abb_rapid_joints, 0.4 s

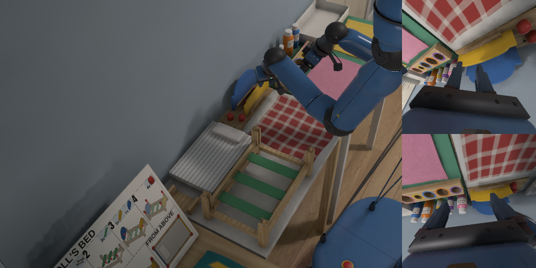R joints -21 0 113 -6 -84 10, 510 -73 160, 49 8 -87, -17 99 0, 94. L joints -15 14 89 11 -75 -22, 597 31 124, 40 -30 -87, 60 80 0, 32. Torso joints 741. Base. Camera -254 1136 1312, 52 -46 -72, -72 -68 -9
T_ROB_R: MoveAbsJ [-21.1,0.0,113.2,-5.6,-83.9,10.4], vmax, fine, tool0;
T_ROB_R: g_MoveTo 94.0;
T_ROB_L: MoveAbsJ [-15.3,14.3,88.6,11.0,-74.9,-21.6], vmax, fine, tool0;
T_ROB_L: g_MoveTo 32.0;
Set_torso [741.3];
Set_base [0.0,0.0,0.0];

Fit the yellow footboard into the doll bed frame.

T_ROB_R: MoveAbsJ [-21.0,0.1,113.1,-5.6,-83.8,10.4], vmax, fine, tool0;
T_ROB_L: MoveAbsJ [-12.5,16.9,84.0,17.1,-76.1,-34.9], vmax, fine, tool0;
Set_base [-0.1,-0.1,0.0];
